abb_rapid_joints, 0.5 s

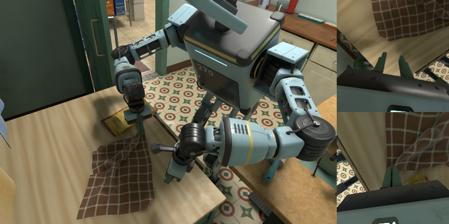R joints 93 31 -77 104 70 -85 -6, 483 -90 221, 4 16 -99, 96 -26 -1, 2. L joints 120 44 -95 93 94 -71 -11, 583 204 320, 14 -23 -96, -85 -52 0, 34. Torso joints 390. Base. Camera 879 475 974, -52 -52 -68, -73 68 4
T_ROB_R: MoveAbsJ [92.9,31.5,-77.0,103.9,70.4,-84.8,-5.5], vmax, fine, tool0;
T_ROB_R: g_MoveTo 1.9;
T_ROB_L: MoveAbsJ [120.0,43.9,-95.2,92.5,93.9,-70.6,-10.7], vmax, fine, tool0;
T_ROB_L: g_MoveTo 34.4;
Set_torso [390.5];
Set_base [0.0,0.0,0.0];

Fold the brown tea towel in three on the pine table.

T_ROB_R: MoveAbsJ [93.9,22.3,-78.1,95.1,70.3,-84.3,-10.9], vmax, fine, tool0;
T_ROB_R: g_MoveTo 0.0;
T_ROB_L: MoveAbsJ [119.7,52.8,-95.8,96.5,93.2,-70.0,-10.0], vmax, fine, tool0;
T_ROB_L: g_MoveTo 33.8;
Set_torso [394.3];
Set_base [-7.7,-3.3,-5.4];
